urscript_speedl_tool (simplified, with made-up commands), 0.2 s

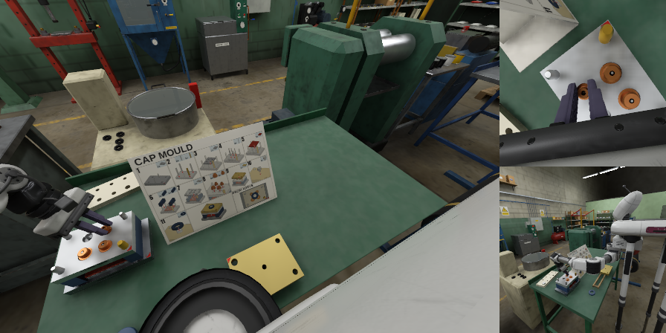R -413 486 219, 40 92 1, 3 0 -100, 16. Base. Head -26 47. Camera 605, 0 73 68, 100 0 0

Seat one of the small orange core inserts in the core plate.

speedl(in_tool([-0.010, 0.001, 0.023, 0.00, 0.00, 0.00]), a=5)
rq_move(255)
set_base([0.000, 0.000, 0.00])
set_head([0.00, 0.00])
